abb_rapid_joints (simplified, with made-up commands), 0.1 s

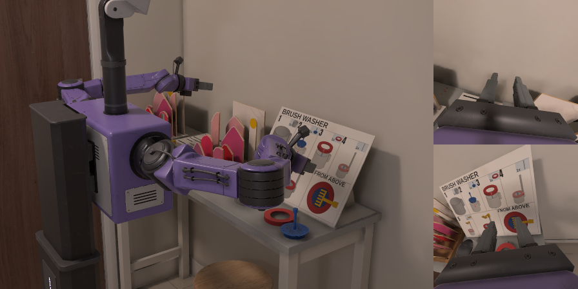R joints 133 79 43 136 25 41 70, 537 -215 1000, 85 31 -43, 24 -95 -21, 41. L joints 126 87 57 102 36 28 52, 644 499 1080, 97 8 -23, 11 -99 13, 35. Torso joints 688. Base. Camera -538 -1400 1595, 52 79 -32, 84 -54 0
T_ROB_R: MoveAbsJ [133.1,79.4,43.1,135.7,24.6,41.3,69.6], v10, fine, tool0;
T_ROB_R: g_MoveTo 41.2;
T_ROB_L: MoveAbsJ [125.8,87.2,57.1,101.6,35.8,28.1,51.6], v10, fine, tool0;
T_ROB_L: g_MoveTo 35.2;
Set_torso [687.6];
Set_base [0.0,0.0,0.0];

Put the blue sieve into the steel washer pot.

T_ROB_R: MoveAbsJ [136.3,75.8,41.7,134.6,38.3,51.4,57.9], v150, fine, tool0;
T_ROB_L: MoveAbsJ [143.5,82.9,40.3,99.5,43.1,41.9,42.8], v800, fine, tool0;
Set_torso [684.7];
Set_base [-0.1,0.0,0.0];
